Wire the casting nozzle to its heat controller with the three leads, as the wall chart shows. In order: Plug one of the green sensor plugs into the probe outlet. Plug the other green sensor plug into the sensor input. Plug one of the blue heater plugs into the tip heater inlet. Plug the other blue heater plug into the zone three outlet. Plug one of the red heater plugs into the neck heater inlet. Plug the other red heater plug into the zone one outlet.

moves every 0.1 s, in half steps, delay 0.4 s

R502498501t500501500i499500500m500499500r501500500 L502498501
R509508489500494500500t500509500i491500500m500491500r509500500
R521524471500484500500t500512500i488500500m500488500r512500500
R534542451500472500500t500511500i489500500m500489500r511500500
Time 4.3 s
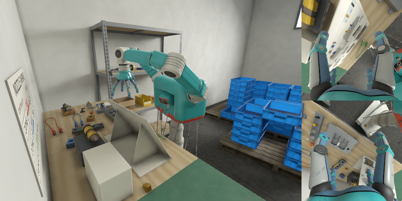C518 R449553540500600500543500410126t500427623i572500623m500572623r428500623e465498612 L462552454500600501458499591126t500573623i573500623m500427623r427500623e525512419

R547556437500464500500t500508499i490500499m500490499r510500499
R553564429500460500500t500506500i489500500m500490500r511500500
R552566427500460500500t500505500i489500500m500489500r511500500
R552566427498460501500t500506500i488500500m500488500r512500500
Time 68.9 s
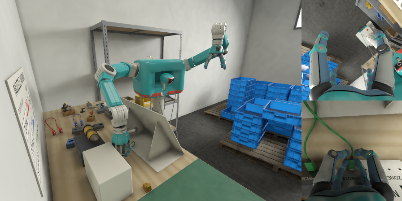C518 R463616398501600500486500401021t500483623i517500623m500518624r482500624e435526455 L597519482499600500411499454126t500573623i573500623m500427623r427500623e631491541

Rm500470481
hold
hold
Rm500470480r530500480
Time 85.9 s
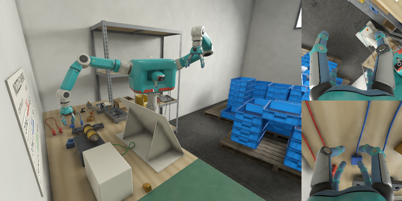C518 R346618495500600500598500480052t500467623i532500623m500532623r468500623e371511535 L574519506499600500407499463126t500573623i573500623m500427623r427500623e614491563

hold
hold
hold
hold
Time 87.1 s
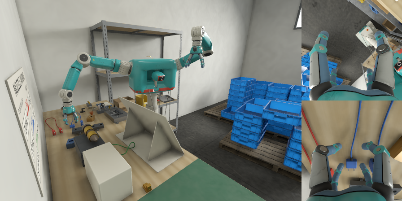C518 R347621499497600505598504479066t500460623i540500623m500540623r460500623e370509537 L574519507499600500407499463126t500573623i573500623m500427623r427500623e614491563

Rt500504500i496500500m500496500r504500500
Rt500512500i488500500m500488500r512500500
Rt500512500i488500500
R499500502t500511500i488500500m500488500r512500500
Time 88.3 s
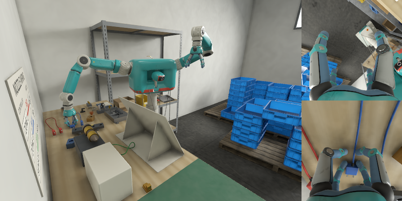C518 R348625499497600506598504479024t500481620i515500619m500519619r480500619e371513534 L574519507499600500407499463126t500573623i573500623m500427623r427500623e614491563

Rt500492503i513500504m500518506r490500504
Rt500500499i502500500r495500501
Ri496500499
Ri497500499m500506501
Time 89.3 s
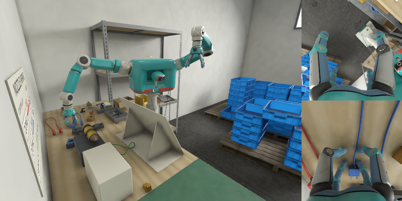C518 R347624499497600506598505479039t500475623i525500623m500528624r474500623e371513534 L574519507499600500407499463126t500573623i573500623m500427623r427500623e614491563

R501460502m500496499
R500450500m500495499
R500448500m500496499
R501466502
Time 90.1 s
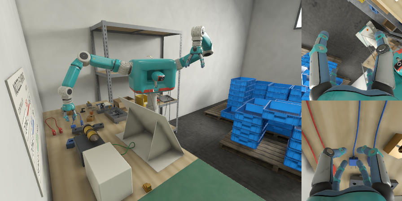C518 R347613499496600506598505479037t500475623i525500623m500526623r475500623e370507541 L574519507499600500407499463126t500573623i573500623m500427623r427500623e614491563

R510506499493500496500t500488500i512500500m500512500r488500500
R518514497488500493500t500486500i514500500m500514500r486500500
R513510496490500494500
hold
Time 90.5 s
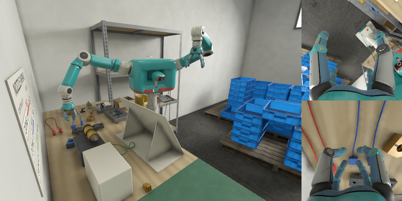C518 R348612499497600506598505479036t500475623i525500623m500525623r475500623e369506542 L574519507499600500407499463126t500573623i573500623m500427623r427500623e614491563

Rr497500500
R501498502
hold
hold
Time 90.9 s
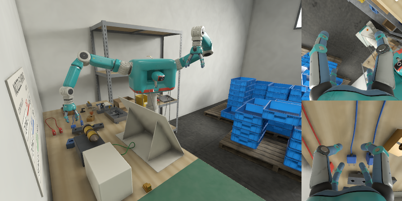C518 R350615498500600500598500479063t500461623i538500624m500538623r462500623e369506542 L574519507499600500407499463126t500573623i573500623m500427623r427500623e614491563

hold
R502520499507500504500
R503542497512500507500
R503548495510500506500
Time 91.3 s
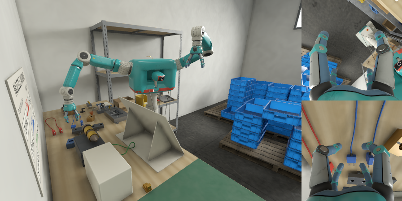C518 R350615498500600500598500479065t500461623i540500623m500539623r461500623e369506542 L574519507499600500407499463126t500573623i573500623m500427623r427500623e614491563

R499538498
R499520502
hold
hold
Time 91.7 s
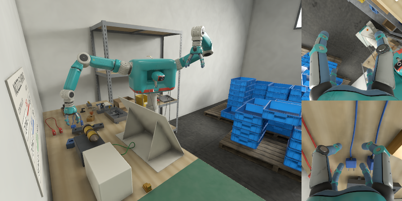C518 R351621498497600506598504479065t500461623i540500623m500539623r461500623e370509538 L574519507499600500407499463126t500573623i573500623m500427623r427500623e614491563

Rt500504500i495500500m500496500r504500500
Rt500512500i488500500m500488500r512500500
Rt500512500i487500500
Ri489500500m500488500r512500500
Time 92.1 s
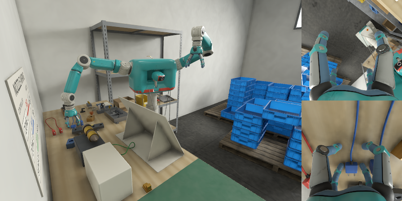C518 R351625497497600506598504479065t500461623i540500623m500539623r460500623e371513534 L575519507499600500407499463126t500573623i573500623m500427623r427500623e614491563

Rt500505500m500495500r505500500
Rt500509496i486500494m500486495r514500495
Rt500520490i472500484m500470485r530500485
Rt500524485i467500477m500462476r538500477
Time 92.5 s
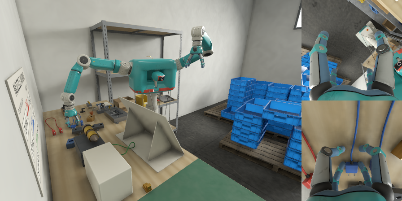C518 R351625497497600506598504479046t500471623i529500624m500531623r468500623e371513534 L575519507499600500407499463126t500573623i573500623m500427623r427500623e614491563

Rt500515491i479500486m500466480r534500481
R501498502t500506499i494500499m500467483r534500483
Rt500484509i524500514m500497501r505500501
Rt500483509m500496501
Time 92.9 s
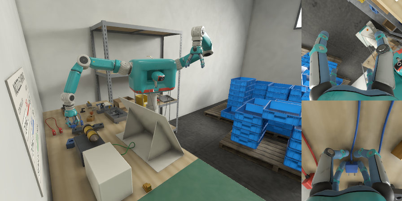C518 R351625497497600506598504479028t500486617i509500615m500528622r471500622e371513534 L574519507499600500407499463126t500573623i573500623m500427623r427500623e614491563

Rt500482507m500495501r506500501
Rt500493502m500493500r508500500
Rt500499500m500492499
Rt500502499m500491498r509500498
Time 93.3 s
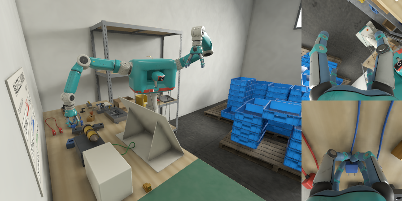C518 R351625498497600506598505479030t500485620i509500617m500529623r471500623e371513534 L574519507499600500407499463126t500573623i573500623m500427623r427500623e614491563

Rm500490498r510500498
R500502500t500501500
R500500500m500489497r511500497
R500496500m500488497r512500497
R500486500m500487496r513500496
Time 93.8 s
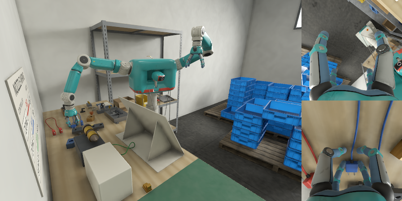C518 R351624498497600506598505479041t500474623i525500623m500530625r471500625e371512534 L575519507499600500407499463126t500573623i573500623m500427623r427500623e614491563

R500472500m500486496
R500460500m500485495r514500495
R501450502r515500495
R501448502m500484494r516500494
R500466500m500483494
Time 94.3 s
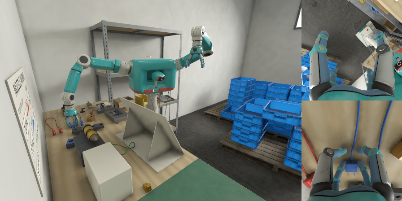C518 R351623498497600506598505479041t500475623i525500623m500529625r471500625e371512535 L574519507499600500407499463126t500573623i573500623m500427623r427500623e614491563

R501486502m500483493r517500493
Rm500482493
Rr518500493
Rm500481493
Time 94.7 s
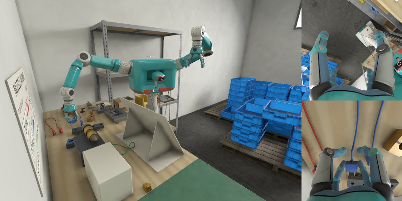C518 R351614498496600506598505479040t500475623i525500623m500529625r471500625e370507541 L574519507499600500407499463126t500573623i573500623m500427623r427500623e614491563

R511486495498506501500m500481492r519500492
R529468486498516499500m500480492r520500492
R551450473495526497500m500479491
R563440466495532497500r521500491
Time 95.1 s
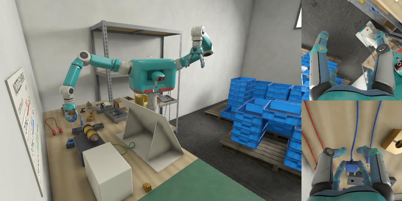C518 R351612498497600506598505479040t500475623i525500623m500529624r471500624e370506542 L574519507499600500407499463126t500573623i573500623m500427623r427500623e614491563

R572436461495536497500m500478491
R578438460493538498500m500478491r522500491
R584452458493540498500m500477490r523500491
R592470458498540499500r523500490
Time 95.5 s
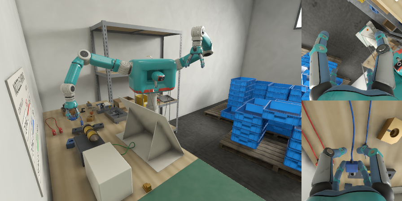C518 R357607494498600504595504468040t500475623i525500623m500528624r471500624e369504545 L574519507499600500407499463126t500573623i573500623m500427623r427500623e614491563

R598484456499540498500m500476489r524500490
R598492456500540500500
R598498458500540500500m500475489r525500489
R599498460499538498500r526500489
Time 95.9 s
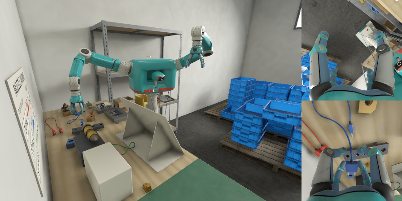C518 R373595485500600500583500444039t500475623i525500623m500528624r471500624e369502547 L574519507499600500407499463126t500573623i573500623m500427623r427500623e614491563

R598498458499538498500m500475488r526500488e529516434
R599502454500540500500m500474488r527500488
R591508448500540500500
R583522441500540500500m500473487r528500487
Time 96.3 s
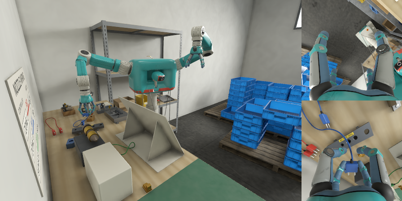C518 R394593476500600500563500422039t500475623i525500623m500528624r471500624e372505536 L574519507499600500407499463126t500573623i573500623m500427623r427500623e614491563

R575528433500540500500
R572532430500538500500m500472487r529500487
R569532429498538501500r529500486e572534432
R569532427498538499500m500472486r530500486e580534436
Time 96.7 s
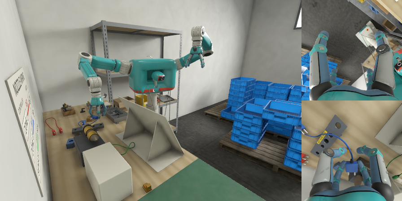C518 R415594466500600500538500408039t500475623i525500623m500528624r471500624e380509521 L575519507499600500407499463126t500573623i573500623m500427623r427500623e614491563

R565534428499536498500m500471486
R559538436500532500500r531500485
R540542456501522498500m500470486
R517546481503508495500m500470485r532500484
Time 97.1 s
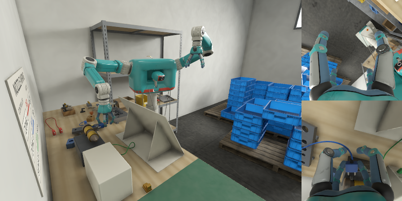C518 R431602451500600501510501401039t500475623i525500623m500528624r472500624e394517505 L574519507499600500407499463126t500573623i573500623m500427623r427500623e614491563

R501536496503500495500m500469485
Rr533500484
Rm500468484r533500483
R499496502r534500483
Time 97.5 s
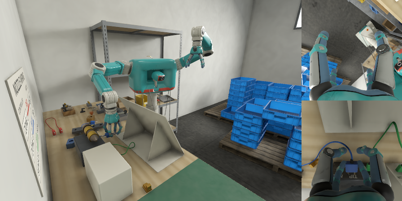C518 R444610437501600502488502401039t500475623i525500623m500528624r472500624e411527495 L575519506499600500407499463126t500573623i573500623m500427623r427500623e614491563

Rm500468483r534500482
Rm500467483r535500482
hold
Rm500466482r535500481
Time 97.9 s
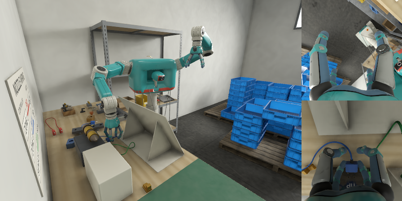C518 R444615437503600503487504401039t500475623i525500623m500528624r472500624e413531494 L574519507499600500407499463126t500573623i573500623m500427623r427500623e614491563

Rr536500481
hold
Rm500465482
R499494502m500465481r536500480
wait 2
R498498501
R491500496497498503500
R481500493493498506500m500464480
